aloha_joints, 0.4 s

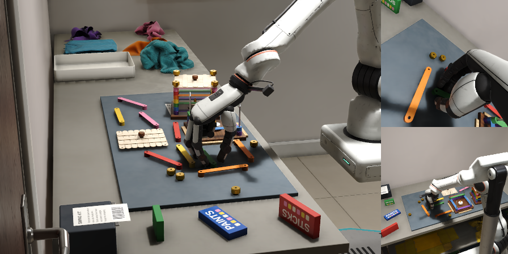R joints -23 11 114 -40 28 42, 618 201 37, -2 0 -100, 100 1 -2, 23, tips 21 44 176, 34 89 178, 9 89 178, -14 58 93, -30 56 84. Torso joints 374. Base. Camera 981 1706 711, -18 -92 -36, -98 20 0
[-0.395, 0.190, 1.993, -0.698, 0.493, 0.725, 0.17, 0.021, 0.044, 0.176, 0.034, 0.089, 0.178, 0.009, 0.089, 0.178, -0.014, 0.058, 0.093, -0.030, 0.056, 0.084, 0.374, 0.000, 0.000, 0.000]

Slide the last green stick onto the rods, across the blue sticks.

[-0.393, 0.204, 1.988, -0.700, 0.485, 0.731, 0.17, 0.022, 0.045, 0.176, 0.033, 0.089, 0.178, 0.009, 0.088, 0.178, -0.014, 0.058, 0.093, -0.030, 0.056, 0.084, 0.374, 0.000, 0.000, 0.000]
